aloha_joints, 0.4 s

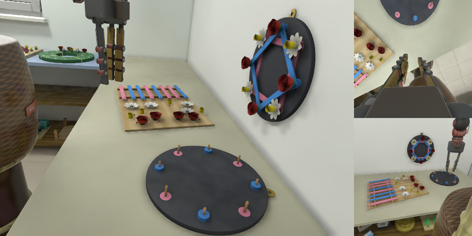R joints 14 4 31 114 -1 30 15, 444 -105 1013, 0 -1 -100, -48 -88 1, 30. Torso joints 313. Base. Camera 513 -656 1161, 18 89 -42, 98 -15 10
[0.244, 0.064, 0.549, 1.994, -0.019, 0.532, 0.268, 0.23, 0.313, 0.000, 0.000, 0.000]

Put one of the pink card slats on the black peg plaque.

[0.044, 0.074, 0.549, 1.976, -0.002, 0.531, 0.608, 0.21, 0.313, 0.000, 0.000, 0.000]
